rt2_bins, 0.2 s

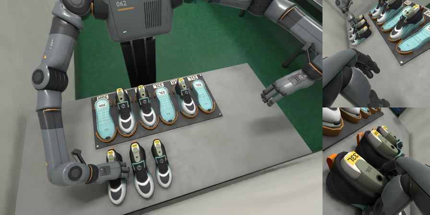R 606 -260 37, 8 0 -100, 1 100 0, 53, tips 17 10 124, 26 79 125, 6 80 124, -15 79 121. L 528 454 236, -1 13 -99, -6 99 13, 59, tips 17 -8 124, 27 -84 125, 6 -84 125, -16 -85 121. Base. Camera 755 -109 796, -47 15 -87, 29 96 1

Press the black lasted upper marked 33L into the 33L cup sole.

0 128 128 130 128 128 128 157 129 134 126 127 123 127 128 125 127 128 124 127 128 128 128 128 128 128 98 128 128 128 128 128 128 128 128 128 128 128 128 128 128 128
